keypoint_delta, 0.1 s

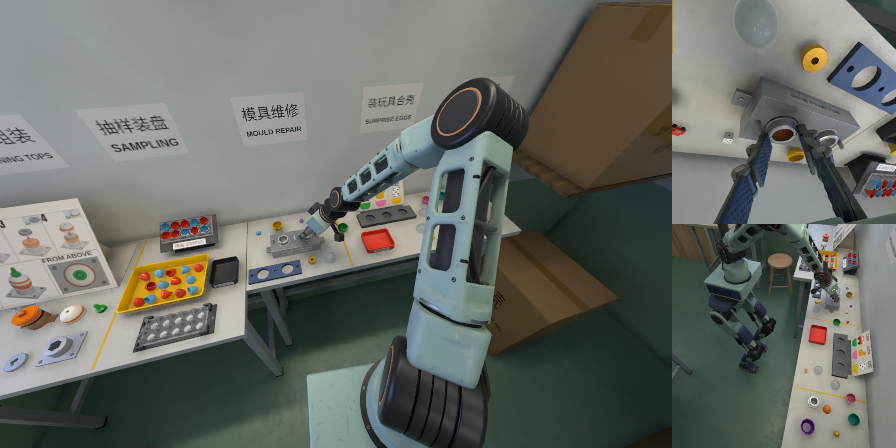R -111 627 560, -48 82 31, -54 0 -84, 39. Base. Head -9 46. Camera 1495, 0 72 69, 100 0 0

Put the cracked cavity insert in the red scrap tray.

R500484500494500491506500509 B500500500 E501500
